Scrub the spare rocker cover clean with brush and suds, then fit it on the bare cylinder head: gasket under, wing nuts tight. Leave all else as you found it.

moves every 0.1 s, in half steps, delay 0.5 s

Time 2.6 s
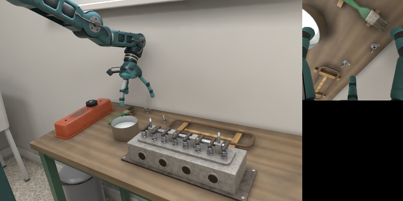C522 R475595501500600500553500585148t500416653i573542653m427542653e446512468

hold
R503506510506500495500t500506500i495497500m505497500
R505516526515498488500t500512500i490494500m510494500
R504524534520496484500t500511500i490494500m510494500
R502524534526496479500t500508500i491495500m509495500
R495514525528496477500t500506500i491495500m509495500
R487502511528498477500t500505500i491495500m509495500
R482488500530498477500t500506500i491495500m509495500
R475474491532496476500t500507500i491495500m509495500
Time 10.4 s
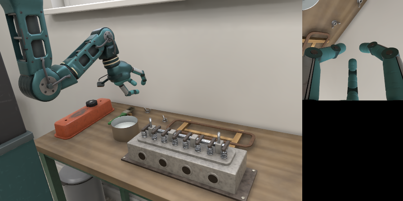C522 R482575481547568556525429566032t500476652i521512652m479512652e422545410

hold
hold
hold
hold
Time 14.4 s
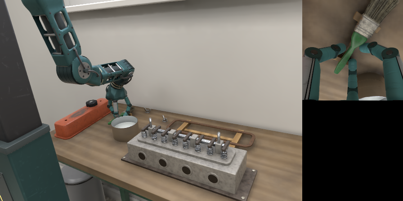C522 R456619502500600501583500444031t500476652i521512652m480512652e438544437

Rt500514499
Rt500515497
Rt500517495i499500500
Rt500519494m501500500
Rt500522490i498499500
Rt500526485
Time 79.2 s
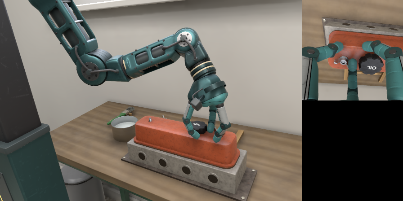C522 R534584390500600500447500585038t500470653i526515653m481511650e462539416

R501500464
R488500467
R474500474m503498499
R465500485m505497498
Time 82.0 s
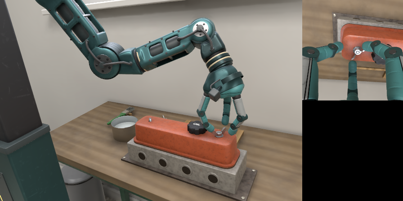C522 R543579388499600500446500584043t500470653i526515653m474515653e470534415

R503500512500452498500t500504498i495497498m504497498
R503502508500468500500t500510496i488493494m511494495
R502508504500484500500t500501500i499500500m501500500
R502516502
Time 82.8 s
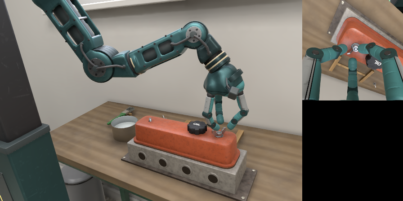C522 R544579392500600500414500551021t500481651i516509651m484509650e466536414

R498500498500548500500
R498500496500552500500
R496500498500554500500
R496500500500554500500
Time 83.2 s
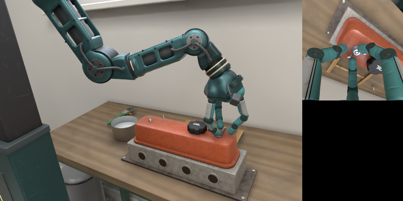C522 R544584392500600500413500550025t500479652i518510652m482510652e466537415

R496500500500554500500m502499500
R496498502500556500500i501501500
R498498502500556502500m504498499
R498498502500556502500m505497499
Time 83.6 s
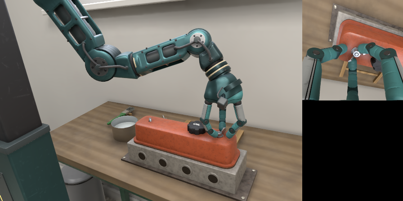C522 R544585391500600500438499579027t500479652i518510652m480511653e469535416

R498498504500556500500
R500498504500556500500i502501501m507496498
R500496504500558502500i503502501
R500496504500558502500m509495497
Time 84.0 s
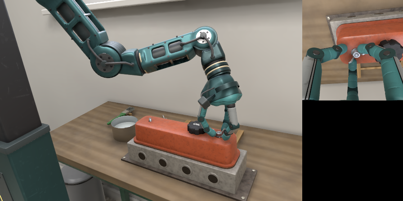C522 R542585391500600500475500597028t500479652i517510652m478513653e473532416

R502498504500558500500m510494496
R502498504500558500500i505503501m512493496
R504498502500550500500m513493495
R506498502500540502500m515492495
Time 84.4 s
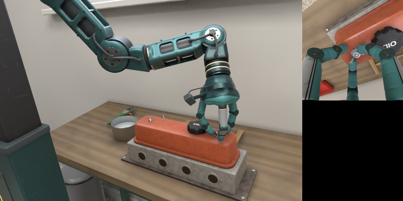C522 R541585391500600500509500600028t500479652i517510652m477513654e477530416

R508498499500526502500i507504501m516491494
R508498497502514500500m518490493
Ri508505502m519489493
Rm520489492
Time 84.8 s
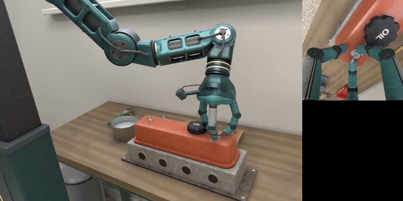C522 R540585392500600500551500586029t500479652i516509652m475514654e484525415

Ri509505502m521488491
R510498497500498500500i509505502m522487491
R510498497500488500500i510506502m523487490
R510496497500480500500m523487490
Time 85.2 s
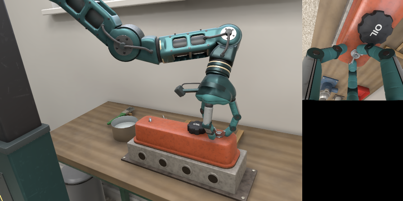C522 R539585392500600500560500580029t500479652i516509651m475514654e485524415

R508496497502476500500i509505502
R506494500502474500500m521488489
R502488500500474500500
R496478500500476502500i503502501
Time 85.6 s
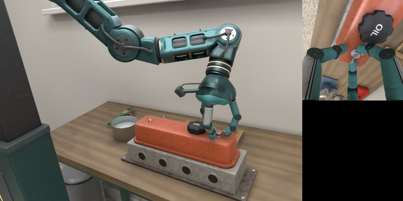C522 R540585392500600500558500581029t500479652i517510652m476514654e485524415

R494466498500480500500i501501501
R494460498500488500500i498499500m513493492
R496466498i495497499m502499499
R502480500i494497499m488507507
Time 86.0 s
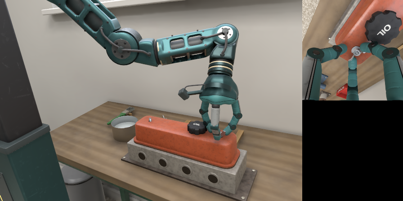C522 R542585391500600500541499591027t500479652i523513653m484509652e483526415

Ri495497499m485509508
hold
hold
hold
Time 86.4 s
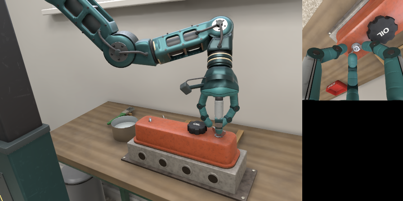C522 R541579391500600500526500596019t500479652i525514654m497502644e481527416

hold
R498500500m499501500
hold
hold
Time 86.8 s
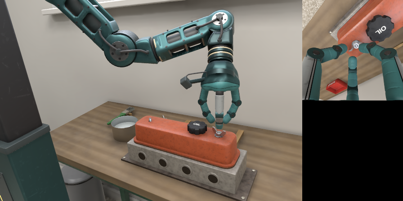C522 R542576391500600500526500596024t500479652i519511653m484509652e481527416

hold
R498498500
hold
R497496512500494500500t500494500i505503499m495503500
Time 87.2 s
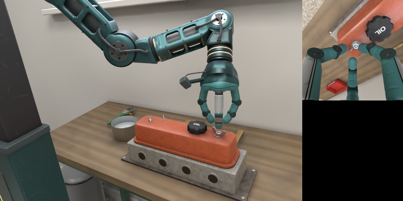C522 R541576391500600500526500596026t500479652i519511653m482510652e481527416

R494490531498482502500t500490500i508505499m491505500
R492488549498472504500i508504500
R488488561498466504500
R484494577500456502500
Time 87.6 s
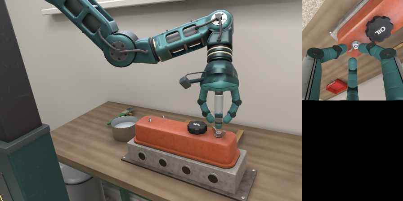C522 R541576391500600500526500596026t500479652i519511653m482511652e481527416

R479502594500444502500
R473512602502438502500
R472520604502438502500
R471526602502438502500
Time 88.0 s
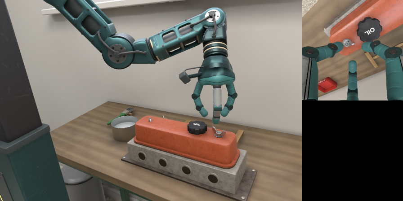C522 R540574400498600499507501600045t500469652i526515652m473515652e478530421

R469532601504438502500
R467536599504440502500
R465538597504440500500
R465538595506440500500
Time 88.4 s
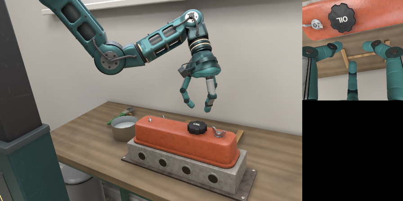C522 R535575419497600498469501595046t500469652i527516652m473516652e470535427

R463540595506442502500
R463540595506442502500
R463542595506442502500
R463542595504440502500
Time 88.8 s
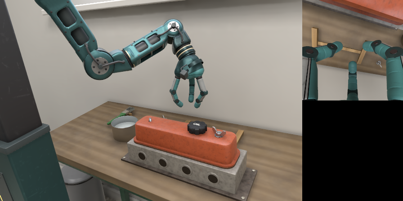C522 R528582441496600498429499570046t500469652i527516652m473516652e459539432

R461542595504438500500
R461542593504438496500
R462546589504438494500
R469546570504448496500
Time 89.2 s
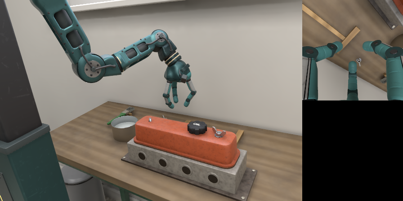C522 R520591463496600500405496532046t500469652i527516652m473516652e450542434

R481540543504468498500
R491528521502484498500
R498514506
R500504502
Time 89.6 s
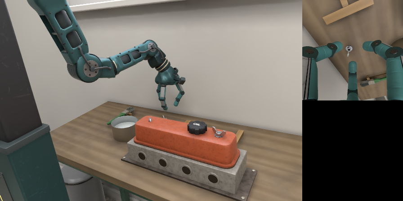C522 R510602486498600499402498479046t500469652i527516652m473516652e445542438

R500502500502500500500
R500500500
hold
hold
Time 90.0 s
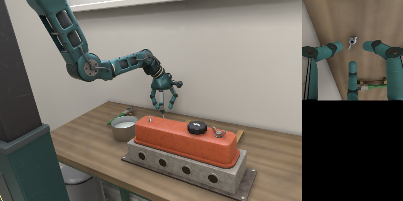C522 R507608492500600500407500463046t500469652i527516652m473516652e445542439

hold
hold
R502500500
hold
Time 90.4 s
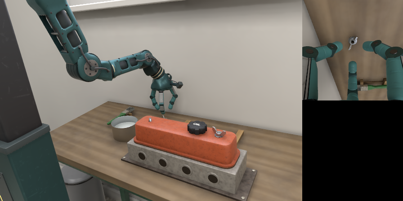C522 R507609492500600500407500463046t500469652i527516652m473516652e445542439

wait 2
R498518500t500505500i496498500m504498500
R498538498
R500548498498500500500t500505500i496497500m504498500
R500548500t500505500i496497500m504498500
R500540500t500505500i496497500m504498500
R500526500t500505500i496497500m504498500
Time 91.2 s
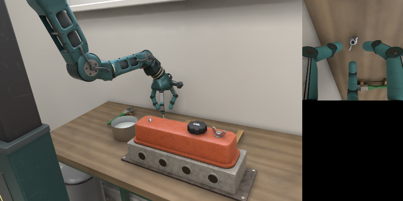C522 R508609492500600500407500463046t500469652i527516652m473516652e445542439

R500512500t500505500i495497500m504498500
R498504500t500505500i495497500m504498500
Rt500505500m504498500
Rt500505500i495497500m504498500
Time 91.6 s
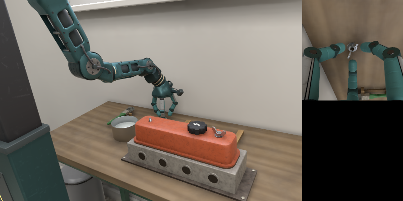C522 R507618492500600499407499463035t500476652i522513653m477513652e447541441

R500504500t500505500m504498500
Rt500499500i499500500m505497500
hold
R498506498500500500500m506497499
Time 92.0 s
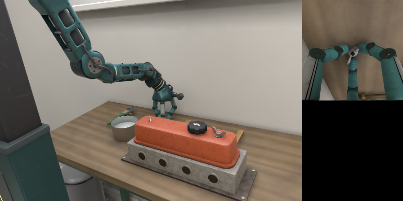C522 R507621492500600500407500463023t500482652i517510653m482511652e448541442

Rm506497499
hold
R500504496m503498500
R500494496t500505498i495497498m504497498
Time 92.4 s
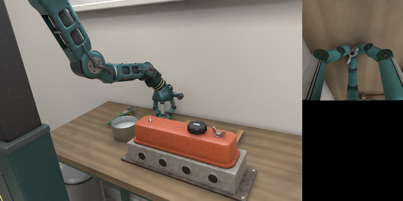C522 R508621492500600500407500463017t500485653i515509653m484509653e448541442

R500482496t500508496i491495495m508495495
R500464500t500509496i490494495m508495495
R500452500t500507497i493496496m506497496
R500454500m505497497
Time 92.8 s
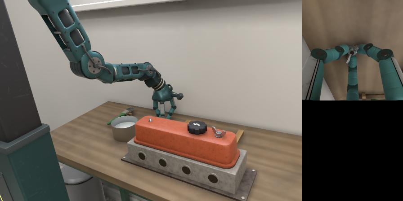C522 R507621492500600500407500463016t500483653i515509653m488507653e448541441

R500464500
R500480500
R500494500
hold
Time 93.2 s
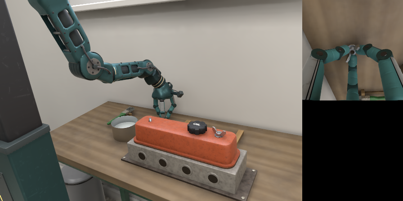C522 R507617492500600500407500463012t500484652i513508652m490506652e446542440

hold
R500482496500504500500
R499466488500508502500i494495497m504496497
R498458470500516502500i494495497m504496497
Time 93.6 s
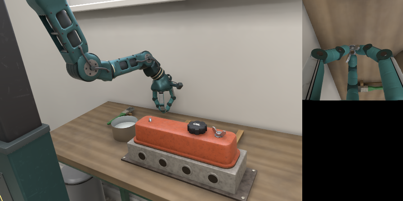C522 R507609492500600500407500463012t500484652i513507652m490506652e445542439

R495456452500524502500i494495497m504496498
R491454438500530502500i493494496m505496497
R489452429498534502500t500508497i492494496m506495497
R488452423498536502500t500509496i491493495m507495496
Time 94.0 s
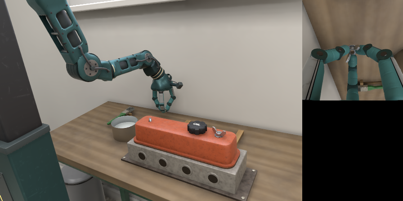C522 R507608492500600500407500464012t500484652i513507652m490506652e445542438

R486454421498538502500i491492495m507494496
R486456421496538500500i491492495m507494496
R486458421496536500500i491492495m507494496
R484460423498536500500i491492495m507494496
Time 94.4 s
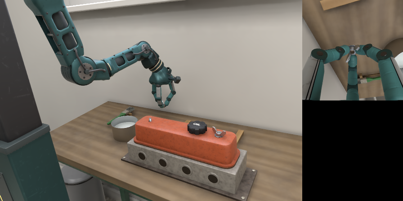C522 R506598482499600501402499481012t500484652i513507652m490506652e441544433

R484460423498536500500i491492495m507494496
R484464425498536500500i491492494m507494495
R485466427496536500500i491492494m507494495
R485468429496536502500i491492494m507494495
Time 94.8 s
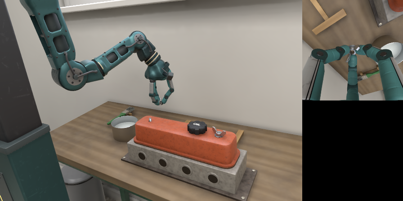C522 R503588465498600500400498509011t500485652i513507652m490506652e435545427

R485472433498536500500i492492495m506494496
R486480439498536498500i492492494m506494496
R486488445498534500500i492491494m506494496
R491502459498526500500i492491494m506494496
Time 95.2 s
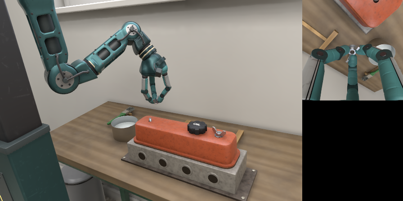C522 R500579448499600500407499536011t500485652i513507652m490506652e431545423

R494516474498518498500i492491495m506494497
R497516486i492491495m506494497
R500508494500504500500i492491494m506494496
Rt500510495i492491494m505494496
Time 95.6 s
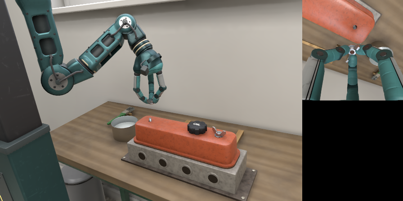C522 R496573433499600500420499560011t500485652i513507652m490506652e428545422

Rt500507496i495493496m502497498
Rt500506497i495493496m502497498
Rt500507497i495493496m502496498
R500502500i495493497m502496499
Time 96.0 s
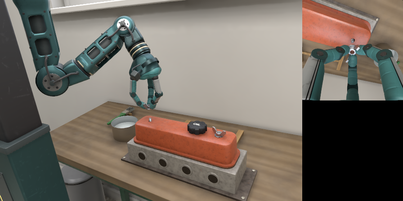C522 R495575426500600499430500571011t500485652i513507652m490505652e426545421

R498514500t500508497i495493497m502496499
R498526500500498500500i494493496m503496498
R498530498t500508496i494492496m503496497
R498530498i494492496m503495497
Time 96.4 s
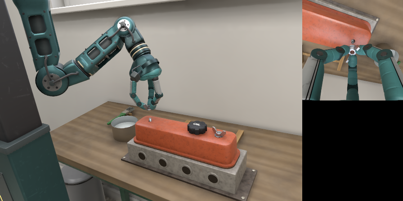C522 R495575426499600500431500572011t500485652i513507652m490506652e426545421

R500524500i494492496m503495498
R500518500i494492496m503495498
R500516500i493492496m503495498
R500514500502504500500i493492495m504495497
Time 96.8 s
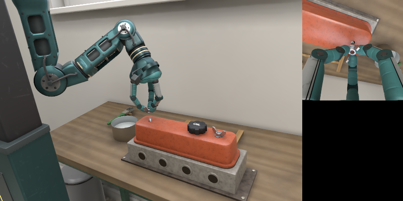C522 R495578426499600500430500571012t500485652i513507652m490506652e424545421

R500510498500514500500t500509496i493491495m504495497
R500504498500524500500i493491495m505494497
R500504498500530500500i492491495m505494497
R500504498500534500500i492491495m505494497
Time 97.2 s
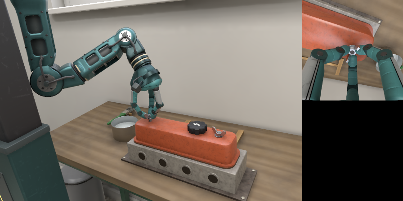C522 R494583426499600500430500571011t500485652i513507652m490506652e422545420

R500504498500536500500i492491495m505494497
R500504498500536500500i492491495m505494497
R500504498500536502500i492491495m505494497
R500504498500536502500i492491495m505494497
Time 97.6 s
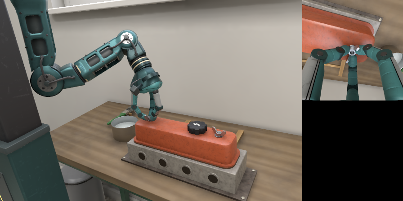C522 R494585426500600500437500578011t500485652i513507651m490506652e423545420

R500504498498532500500i493491495m505494497
R500504498498526500500i493491495m505494497
R500504498500516500500i492491495m505494497
Ri493490495m505494497
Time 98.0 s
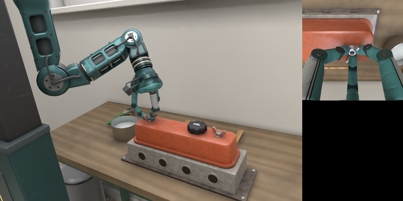C522 R495585426500600501459500591011t500485652i513507651m490506652e427545422

Ri493490495m505494497
Ri493490495m505494497
R500504498500500502500t500507497i494493497m503495498
R500502498t500502499i498497499m501498499
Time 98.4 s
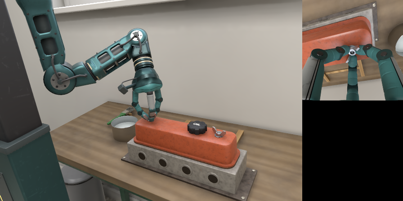C522 R495585426500600500481500598011t500485652i513507651m490506652e431545423

Rt500499500i501500500m499500500
Rt500499500i501501500m499501500
R498500496t500498500i502501500m498501500
R496500494t500497500i502501500m497501500
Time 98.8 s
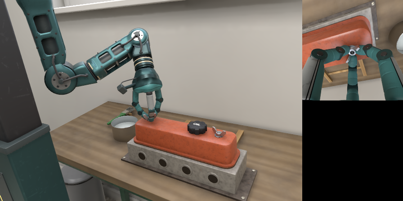C522 R495585426500600501483499599011t500485652i513507652m490506652e431545423

R491498491t500494500i506503500m493504500
R489496487t500489500i513507500m486508500
R489494487498500502500i514508500m485509500
Ri512507500m487508500
Ri502501501m492505500
